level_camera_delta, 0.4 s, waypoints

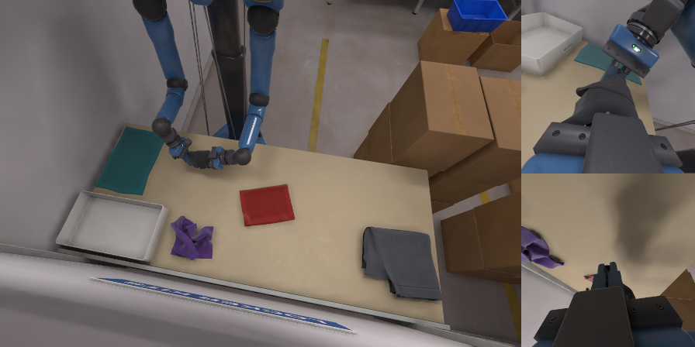R -326 1057 542, 39 87 -30, 22 23 95, 8. L -281 1022 541, -93 34 14, 10 -13 99, 13. Base. Camera 1186, 0 91 42, 100 0 0

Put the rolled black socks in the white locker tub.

R498501501500500500498 L516494497500500500502 B500500500
